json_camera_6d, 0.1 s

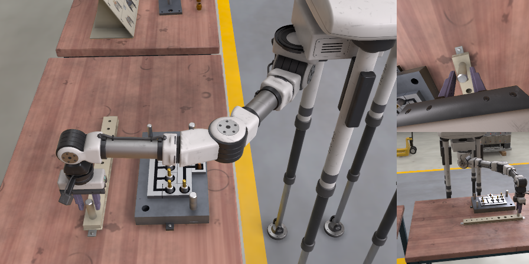R -290 194 1194, 1 72 70, -100 2 -1, 33. Base. Camera 1895, -1 -72 -70
{"arm": {"position": [-0.290, 0.194, 1.194], "rotation": [0.025, 0.697, -0.716, -1.000, 0.021, -0.014], "gripper": 0.033}, "base": [0.000, 0.000, 0.000]}

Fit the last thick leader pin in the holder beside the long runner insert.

{"arm": {"position": [-0.290, 0.201, 1.201], "rotation": [0.024, 0.696, -0.717, -1.000, 0.021, -0.013], "gripper": 0.000}, "base": [0.000, 0.000, 0.000]}
